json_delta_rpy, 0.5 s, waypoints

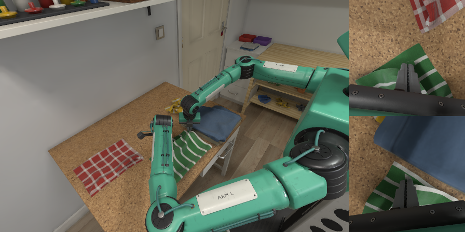R 593 101 853, 13 -16 -98, -78 -62 0, 2. L 602 344 856, 13 15 -98, 72 -70 -1, 2. Base. Camera 175 654 1555, 52 -54 -66, -75 -66 -4

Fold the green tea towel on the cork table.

{"right": {"position": {"x": 35.8, "y": -0.7, "z": -25.8}, "rotation": {"roll": 0.0, "pitch": -0.5, "yaw": -0.2}, "grip": 0.00}, "left": {"position": {"x": 36.6, "y": -0.4, "z": -26.2}, "rotation": {"roll": -0.3, "pitch": -0.4, "yaw": -0.5}, "grip": 0.00}, "base": {"forward": -0.4, "left": 0.0, "turn_left": 0.0}}
